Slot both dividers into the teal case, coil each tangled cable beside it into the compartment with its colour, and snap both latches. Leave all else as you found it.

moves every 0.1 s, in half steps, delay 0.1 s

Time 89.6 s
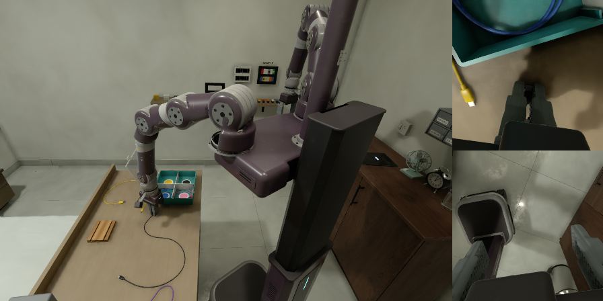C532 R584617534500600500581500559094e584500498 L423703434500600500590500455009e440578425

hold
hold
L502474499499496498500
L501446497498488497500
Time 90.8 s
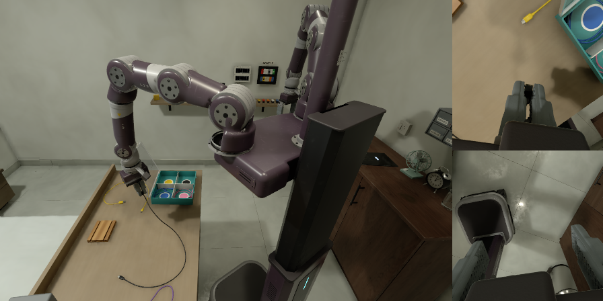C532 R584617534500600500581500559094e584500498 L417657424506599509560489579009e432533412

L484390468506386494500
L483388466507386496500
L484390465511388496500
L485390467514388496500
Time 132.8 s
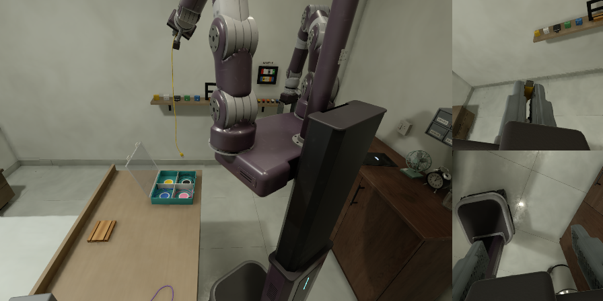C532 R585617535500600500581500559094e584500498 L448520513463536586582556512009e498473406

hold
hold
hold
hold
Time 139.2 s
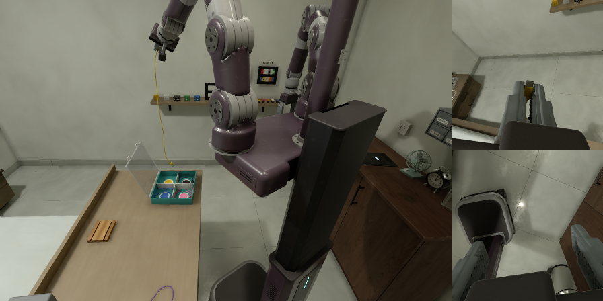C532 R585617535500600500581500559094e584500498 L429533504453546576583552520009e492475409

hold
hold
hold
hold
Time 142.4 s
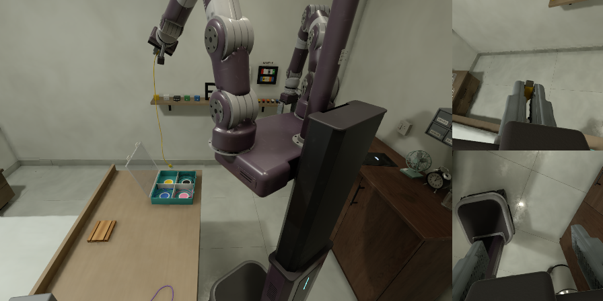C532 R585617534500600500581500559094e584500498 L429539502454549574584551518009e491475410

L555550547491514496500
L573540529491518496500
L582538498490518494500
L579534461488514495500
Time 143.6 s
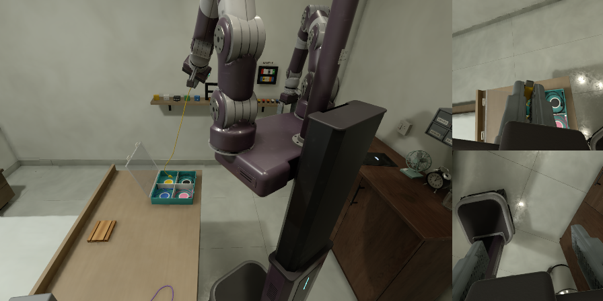C532 R585617535500600500581500559094e584500498 L469564482477572566587545482009e501473400

L528560444475522505500
L483562480476522510500
L441554514480518514500
L417542528486512515500
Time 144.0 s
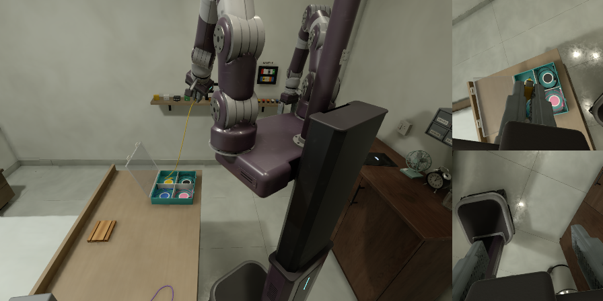C532 R585617534500600500581500559094e584500498 L470577474482581556580545461009e500474403

L408528528491506517500
L407522527494506517500
L407522524496506516500
L408522526497510518500
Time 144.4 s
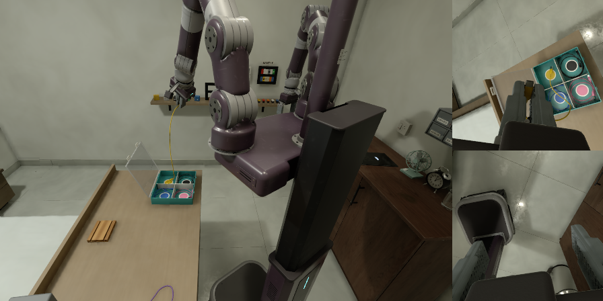C532 R585617535500600500581500559094e584500498 L449586481476583551571550451009e485481419

L409528530493516520500
L417536537491528524500
L427546542487542529500
L444558547482556533500
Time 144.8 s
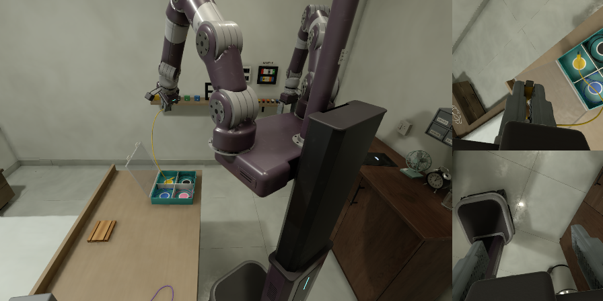C532 R585617535500600500581500559094e584500498 L433594488474583550554556436009e476488426

L463566547478570538500
L484574544476584542500
L503578537474592543500
L521580527474596543500
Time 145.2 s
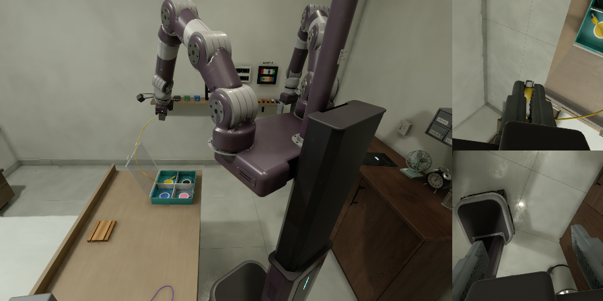C532 R585617535500600500581500559094e584500498 L427613499479585548485545412009e465507440

L534582519471600542500
L550576510472604539500
L561568501475606536500
L563560493475606533500
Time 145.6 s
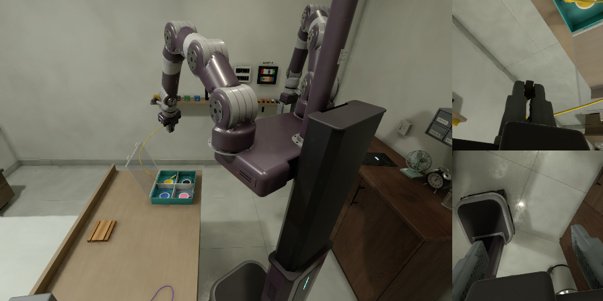C532 R585617535500600500581500559094e584500498 L437630502488590541417513447009e466519448

L560552484477608532500
L548542479480604530500
L540538477483604531500
L527530475485602530500
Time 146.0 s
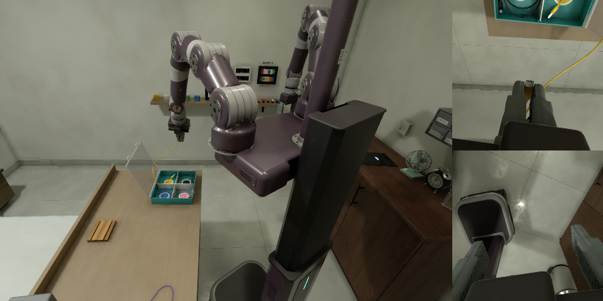C532 R585617535500600500581500559094e584500498 L447639500495594533402490514009e468524451

L518526471486602527500
L510524466486600524500
L506522462485598522500
L504520456484596521500
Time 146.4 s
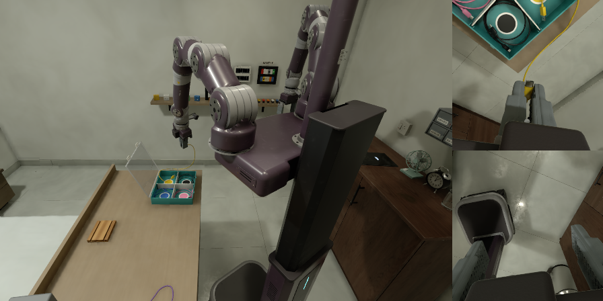C532 R585617535500600500581500559094e584500498 L451646494497597524444478580009e469527453

L502520448484598521500
L496518442484596516500
L490518436485594514500
L483518431485590511500
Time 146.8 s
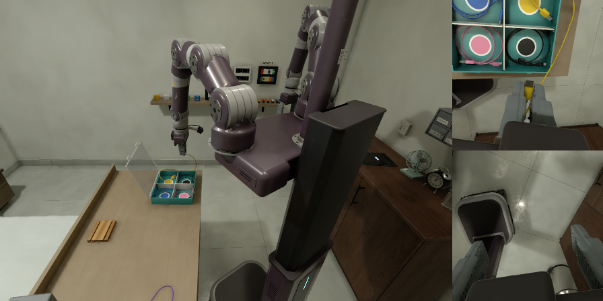C532 R585617535500600500581500559094e584500498 L451650483498599514517487598009e467529452

L477514432486582508500
L485508455490552506500
L495502484
hold
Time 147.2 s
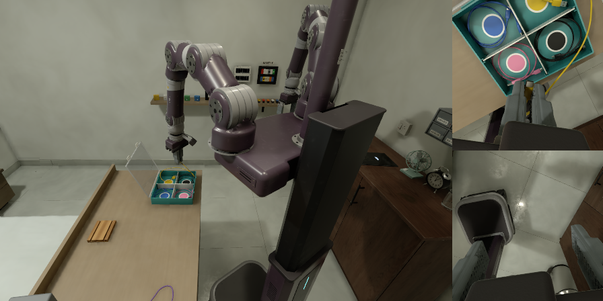C532 R584617534500600500581500559094e584500498 L448653472498600506562497578009e463530449

hold
hold
hold
hold
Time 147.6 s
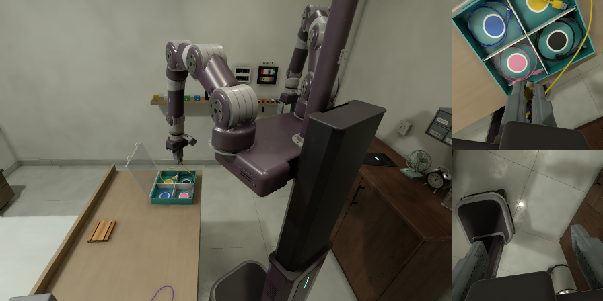C532 R585617535500600500581500559094e584500498 L448653472497600506562497579009e463530449

hold
hold
L501498497
hold
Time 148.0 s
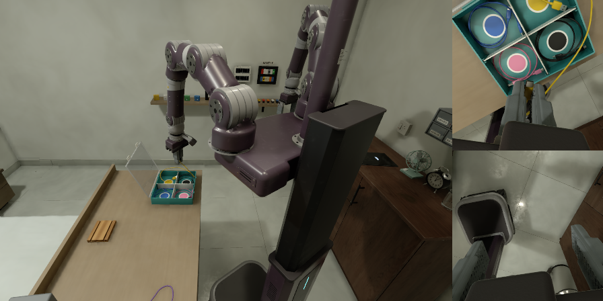C532 R585617535500600500581500559094e584500498 L448653472497600506562497579009e463530449

hold
hold
hold
hold
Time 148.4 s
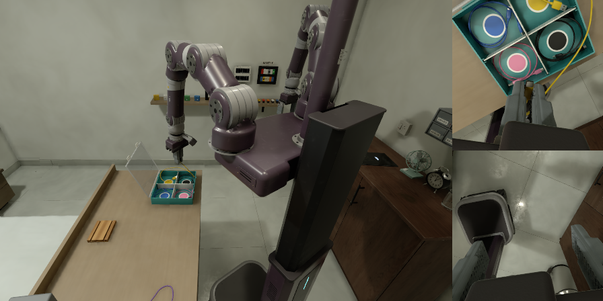C532 R585617535500600500581500559094e584500498 L448653472497600506562497579009e463530449

hold
L496494498502496499500
L475474501506476499500
L453452507512454500500
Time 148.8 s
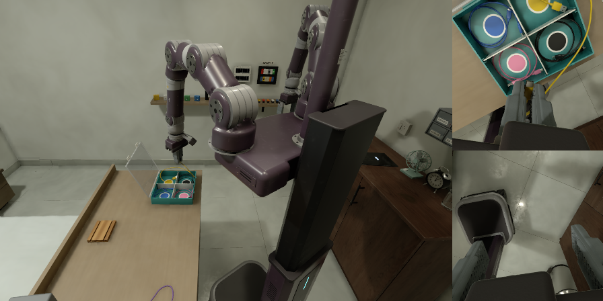C532 R585617535500600500581500559094e584500498 L447652472498600507558496581009e463530449

L445442509513452502500
L447442508514464504500
L453440511511494510500
L462438515507524517500
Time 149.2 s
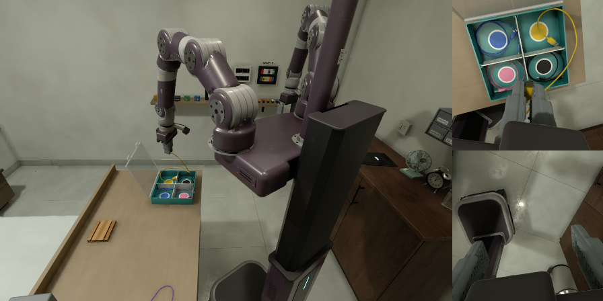C532 R585617535500600500581500559094e584500498 L435640474492598516533488594009e460522443

L474440515502546520500
L481440511497562523500
L491440505492576526500
L503444498487586526500
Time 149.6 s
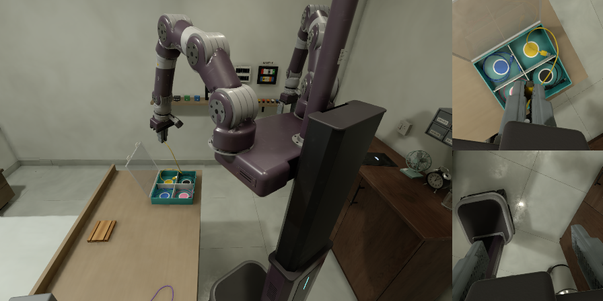C532 R585617535500600500581500559094e584500498 L430625478483596521574499568009e464510438

L508454493483594526500
L507468492478596526500
L493502492476596526500
L481536495473596525500
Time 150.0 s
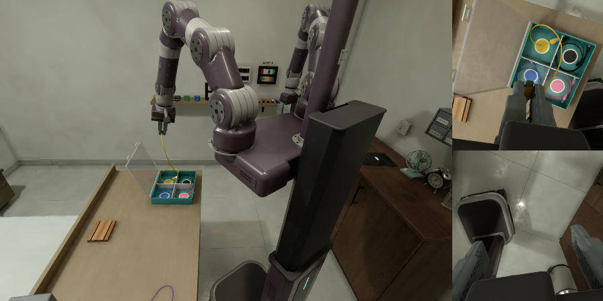C532 R585617534500600500581500559094e584500498 L430619477478596520598522499009e467505437

L469560499474592522500
L466564501474584520500
L479540500484550512500
L494510497496516505500
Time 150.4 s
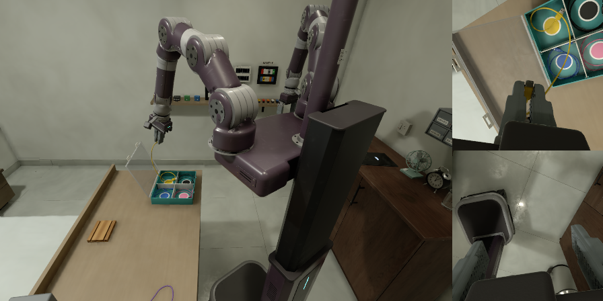C532 R584617535500600500581500559094e584500498 L425631477476596515578528444009e462514441

L501498495501502502500
hold
hold
L500500500
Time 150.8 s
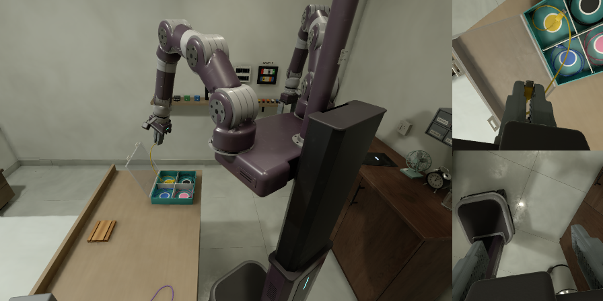C532 R585617534500600500581500559094e584500498 L425631477476596516576529442009e462516441

hold
L500500500
hold
hold
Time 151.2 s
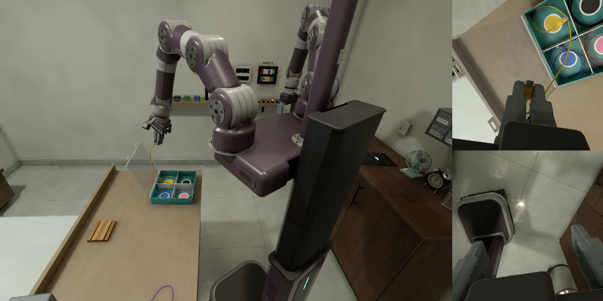C532 R584617535500600500581500559094e584500498 L424631477476596516576529442009e462516441

hold
hold
hold
hold
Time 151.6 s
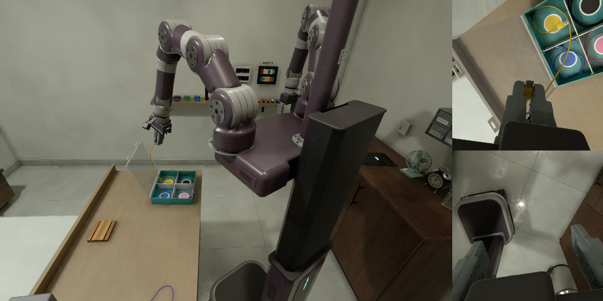C532 R585617535500600500581500559094e584500498 L424631477476596516576529442009e462516441

hold
hold
hold
hold
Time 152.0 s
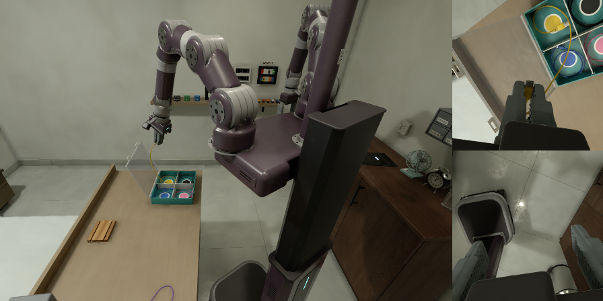C532 R585617535500600500581500559094e584500498 L424631477476596516576529442009e462516441

hold
hold
hold
hold
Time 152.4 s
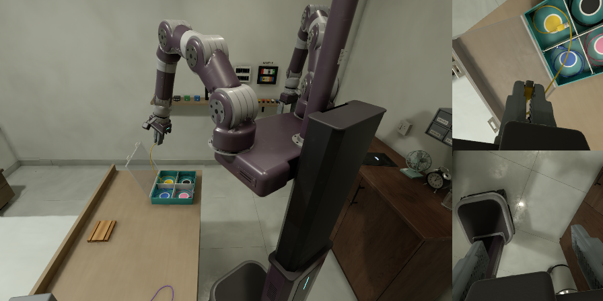C532 R585617535500600500581500559094e584500498 L424631477476596516576529442009e462516441

hold
hold
L505524513489542509500
L509548527478586518500
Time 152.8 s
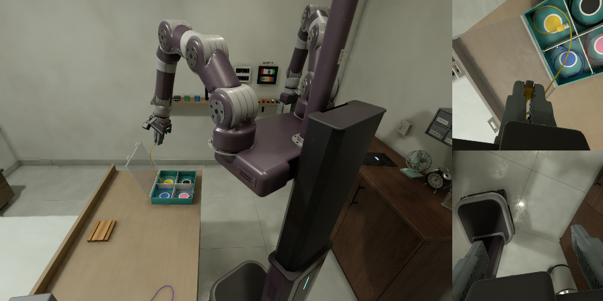C532 R585617534500600500581500559094e584500498 L425633478475596516568528432009e462518443

L512554532474600520500
L514550529476600519500
L518540522477600520500
L522528515477600520500
